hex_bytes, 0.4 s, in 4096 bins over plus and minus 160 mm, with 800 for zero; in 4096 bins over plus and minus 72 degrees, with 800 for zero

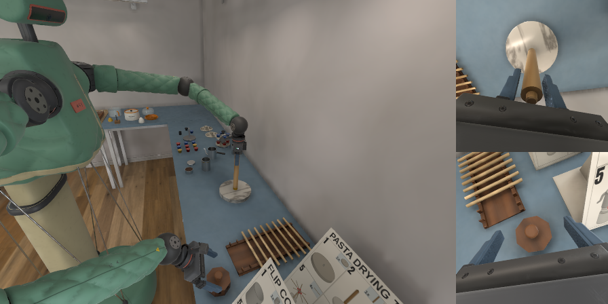R -24 694 421, 70 71 12, 16 0 -99, 110. L 65 572 955, 0 100 0, 7 0 100, 40. Base. Camera 789, 1 48 88, 100 -3 0

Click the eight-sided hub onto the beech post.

80080080080080080000180C7FD8038038042BBA1F800800800
